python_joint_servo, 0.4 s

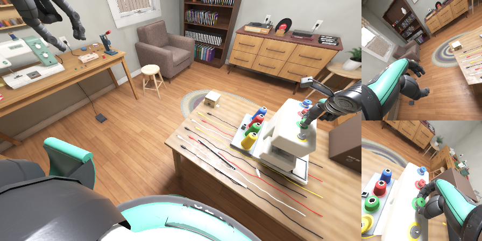R joints 89 63 -95 101 50 -72 78, 552 -334 262, 0 0 -100, 85 -52 0, 20, tips 10 28 124, 24 61 125, 6 65 125, -9 40 61, -21 40 55. L joints 113 107 -63 127 98 -89 22, 318 399 548, 14 0 -99, -99 0 -14, 40, tips 15 -19 125, 24 -74 126, 6 -74 125, -10 -40 66, -21 -40 59. Torso joints 331. Base. Head 20 48. Camera 93 28 643, 59 23 -77, 34 -94 -2
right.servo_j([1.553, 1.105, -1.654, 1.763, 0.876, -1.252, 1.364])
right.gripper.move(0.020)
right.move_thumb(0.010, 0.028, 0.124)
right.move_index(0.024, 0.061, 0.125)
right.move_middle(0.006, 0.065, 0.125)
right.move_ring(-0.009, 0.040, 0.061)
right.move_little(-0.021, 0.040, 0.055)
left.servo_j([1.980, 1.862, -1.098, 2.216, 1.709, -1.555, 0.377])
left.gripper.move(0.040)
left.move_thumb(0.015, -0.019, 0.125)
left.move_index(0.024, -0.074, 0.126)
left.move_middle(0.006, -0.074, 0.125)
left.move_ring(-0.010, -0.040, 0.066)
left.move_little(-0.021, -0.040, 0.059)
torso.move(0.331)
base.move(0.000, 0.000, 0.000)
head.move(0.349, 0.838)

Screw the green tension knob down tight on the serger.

right.servo_j([1.547, 0.954, -1.647, 1.648, 0.879, -1.552, 1.770])
right.gripper.move(0.002)
right.move_thumb(0.024, 0.068, 0.106)
right.move_index(0.021, 0.046, 0.118)
right.move_middle(0.005, 0.044, 0.115)
right.move_ring(-0.010, 0.041, 0.057)
right.move_little(-0.021, 0.041, 0.052)
left.servo_j([1.979, 1.865, -1.100, 2.222, 1.708, -1.552, 0.380])
left.move_thumb(0.016, -0.019, 0.125)
left.move_index(0.024, -0.075, 0.126)
torso.move(0.333)
